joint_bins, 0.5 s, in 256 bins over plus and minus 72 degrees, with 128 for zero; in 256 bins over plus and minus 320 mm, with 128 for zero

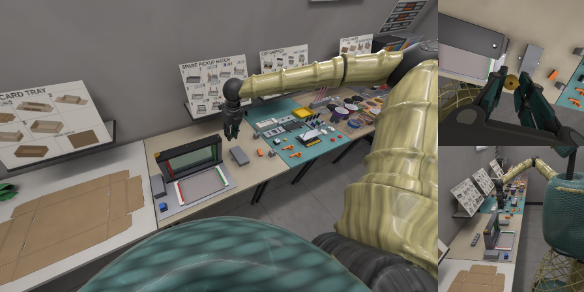R joints 117 47 60 120 102 74 52, 635 -174 259, 0 -1 -100, 24 -97 1, 24. Torso joints 776. Base. Head -11 48. Camera 128 -16 763, 65 -13 -75, -19 -98 0

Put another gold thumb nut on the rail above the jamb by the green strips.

126 116 130 120 131 126 131 36 128 128 128 128 128 128
